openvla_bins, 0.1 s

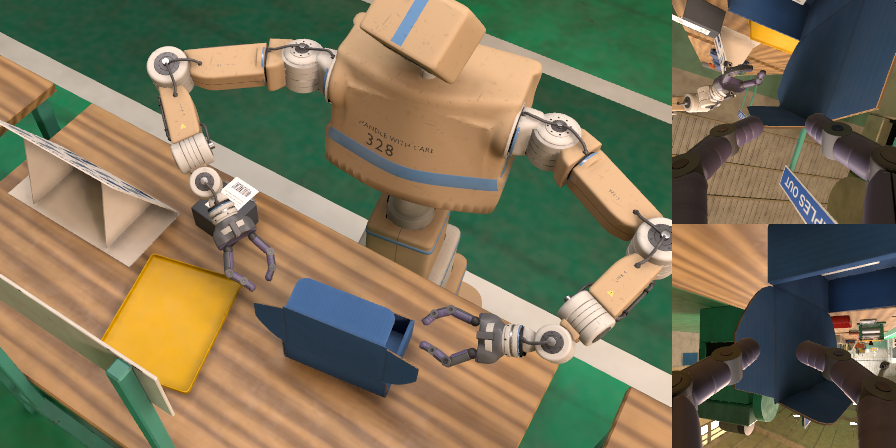R -160 118 1532, 50 87 -3, 83 -47 29, 25, tips 0 -25 145, 0 16 145. L 178 210 1382, -90 -1 44, -15 95 -27, 29, tips 0 23 146, 0 -23 147. Base. Camera 2333, 0 -58 -81

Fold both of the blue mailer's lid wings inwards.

120 133 119 116 124 109 32 128 129 128 128 129 128 132 144 126 106 119 135 60 128 128 128 128 128 128 128 128 128
